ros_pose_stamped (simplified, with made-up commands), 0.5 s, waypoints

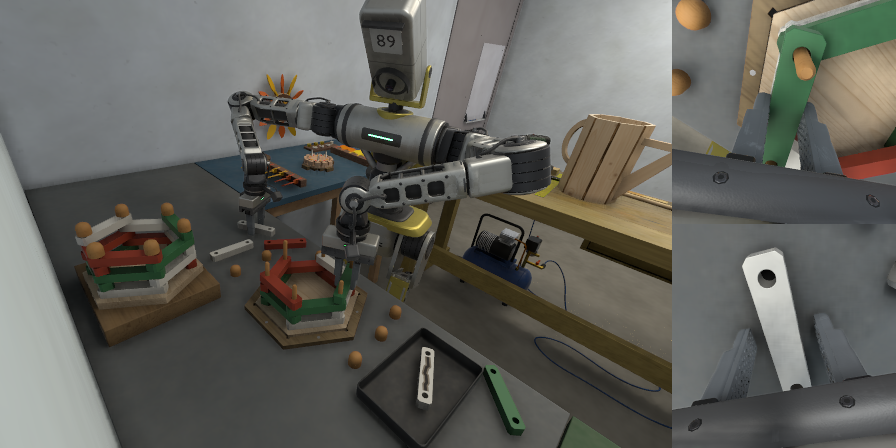R 285 -304 14, 0 0 -100, 97 25 0, 50. L 429 106 91, 0 0 -100, 28 -96 0, 24. Base. Camera 956 367 553, -76 -43 -48, -53 84 9
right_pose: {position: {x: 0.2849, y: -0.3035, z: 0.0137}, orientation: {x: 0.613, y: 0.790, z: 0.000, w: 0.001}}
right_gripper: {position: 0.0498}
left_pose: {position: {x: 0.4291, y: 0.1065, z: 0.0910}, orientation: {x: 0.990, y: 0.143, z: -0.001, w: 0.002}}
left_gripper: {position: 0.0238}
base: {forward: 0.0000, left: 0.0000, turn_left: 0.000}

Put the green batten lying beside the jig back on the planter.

right_pose: {position: {x: 0.2849, y: -0.3035, z: 0.0136}, orientation: {x: 0.613, y: 0.790, z: 0.000, w: 0.001}}
right_gripper: {position: 0.0098}
left_pose: {position: {x: 0.4288, y: 0.1068, z: 0.0881}, orientation: {x: 0.990, y: 0.143, z: -0.001, w: 0.002}}
left_gripper: {position: 0.0498}
base: {forward: -0.0001, left: 0.0000, turn_left: 0.000}
